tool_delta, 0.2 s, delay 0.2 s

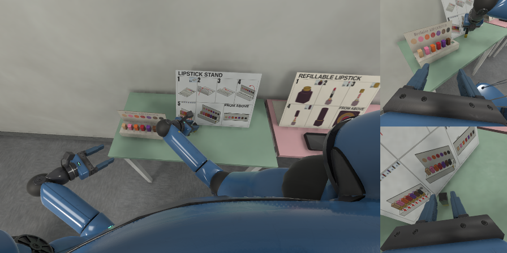R 19 728 444, 56 68 47, 65 -1 -76, 34. L -373 669 259, 59 45 67, 68 18 -72, 69. Base. Camera 797, 0 86 51, 100 0 0

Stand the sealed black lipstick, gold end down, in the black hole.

R500500505500500500500 L500500500 B500500500
